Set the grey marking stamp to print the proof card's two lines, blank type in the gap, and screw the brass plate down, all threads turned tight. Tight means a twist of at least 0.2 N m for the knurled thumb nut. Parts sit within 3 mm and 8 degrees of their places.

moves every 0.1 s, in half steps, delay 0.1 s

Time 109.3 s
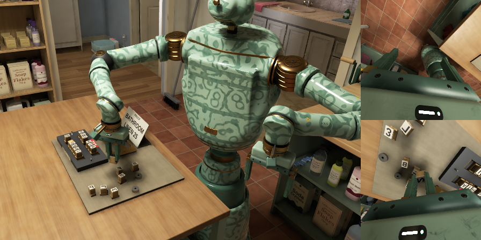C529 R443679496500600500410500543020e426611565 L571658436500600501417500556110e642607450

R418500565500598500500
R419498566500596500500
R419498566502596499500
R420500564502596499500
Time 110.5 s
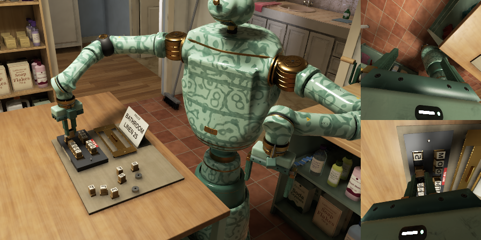C529 R394679535501600500578500563020e424605597 L571658436501600501417500556110e642607450

R487512510501516502500
R497504503
hold
hold
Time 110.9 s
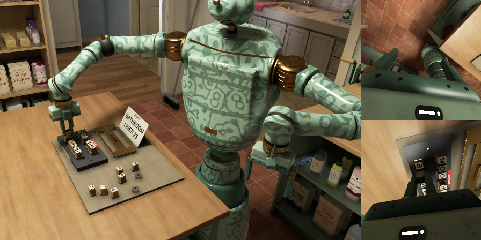C529 R392681536500600500582500557020e424605597 L571658436501600501417500556110e642607450

hold
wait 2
R501498497
hold
hold
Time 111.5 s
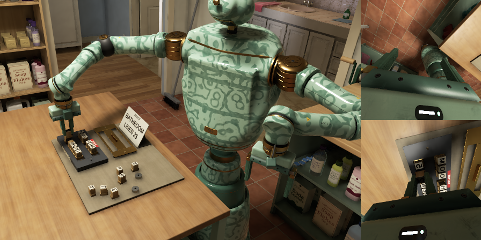C529 R392681536500600500582500557020e424605597 L571658436501600501417500556110e642607450

hold
R501514502
R501528502
R503532501
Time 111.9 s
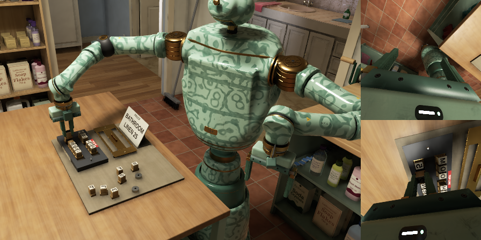C529 R393684536500600501582500557020e424606596 L571658436501600501417500556110e642607450

R500528500
R500526500
R501524502e500502494
R501514502
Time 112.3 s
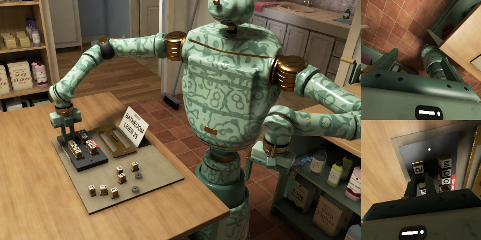C529 R393690536500600501582500557020e424608595 L571658436501600501417500556110e642607450

hold
hold
R500500500500500500512
hold
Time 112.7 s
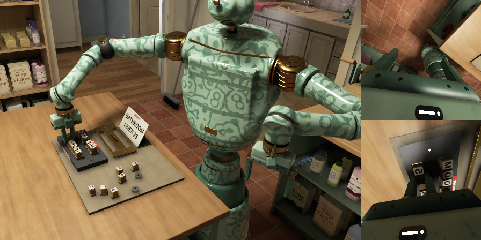C529 R392691536500600500582500557032e424608595 L571658436501600501417500556110e642607450

hold
hold
R503494501
R501476502
R502458499
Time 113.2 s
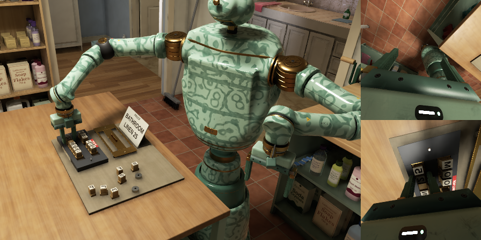C529 R393689536500600500582500557032e424607595 L571658436501600501417500556110e642607450

R510462494500490500500
R522476489500474500500
R540490482499448498500
R558496473499426498500
